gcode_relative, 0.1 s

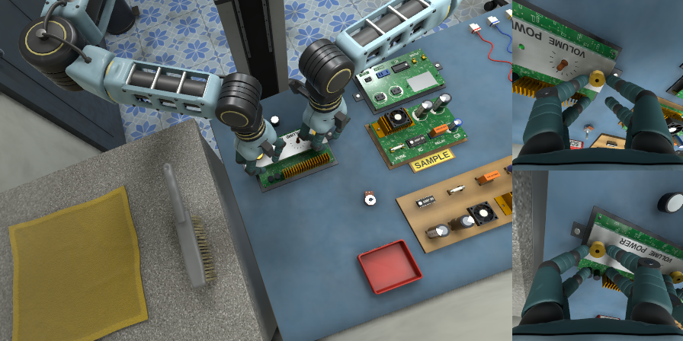R 481 -65 53, 7 4 -100, -51 86 0, 22, tips 19 -19 131, 19 19 131, -19 20 131, -19 -19 131. L 460 83 53, 7 4 -100, -51 86 0, 22, tips 18 18 131, 19 -20 131, -19 -19 131, -19 19 131. Base. Camera 731 -40 660, -35 -7 -93, 19 97 -14

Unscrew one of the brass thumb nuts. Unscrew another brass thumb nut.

T1 G91 G1 X0.0 Y0.8 Z-0.1 A0.0 B0.0 C1.2 S14.6
T1 M100 (thumb) 0.0 2.4 0.0
T1 M100 (index) 0.0 -2.4 0.0
T1 M100 (middle) 0.0 -2.3 0.0
T1 M100 (ring) 0.0 2.3 0.0
T2 G91 G1 X-0.8 Y0.9 Z0.2 A0.0 B-0.2 C0.7 S14.1
T2 M100 (thumb) 0.0 -1.0 -0.5
T2 M100 (index) 0.0 3.0 0.0
T2 M100 (middle) 0.0 2.9 0.0
T2 M100 (ring) 0.0 -2.3 0.0
